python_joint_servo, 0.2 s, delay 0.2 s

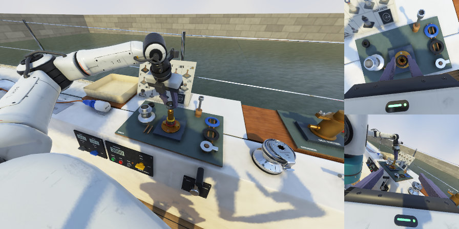R joints -34 30 69 129 -40 88 -64, 258 -301 275, 49 87 -7, 86 -46 21, 128. L joints 101 60 -87 110 -98 88 57, 509 292 183, 35 4 -94, 11 -99 0, 41. Torso joints 305. Base. Head 33 40. Camera 141 46 493, 64 41 -65, 54 -84 0
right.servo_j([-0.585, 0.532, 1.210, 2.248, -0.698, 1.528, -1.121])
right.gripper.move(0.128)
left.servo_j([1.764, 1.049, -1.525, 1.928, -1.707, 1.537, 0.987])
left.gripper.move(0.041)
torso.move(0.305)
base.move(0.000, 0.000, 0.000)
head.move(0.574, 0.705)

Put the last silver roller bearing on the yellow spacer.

left.servo_j([1.747, 1.049, -1.531, 1.928, -1.717, 1.526, 0.986])
left.gripper.move(0.035)
head.move(0.572, 0.705)
